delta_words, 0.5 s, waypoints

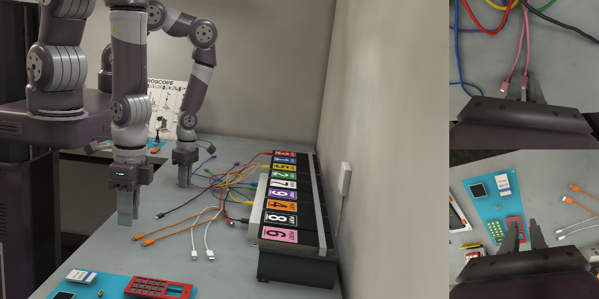R -169 384 833, 0 100 0, 15 0 99, 25. L -97 511 1401, 0 100 0, -43 0 -90, 15. Base. Camera 523, 2 26 96, 100 -8 0

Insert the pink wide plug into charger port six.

R right 1 tipaway 0 L right 3 up 30 cw 3 close 15 B500500500
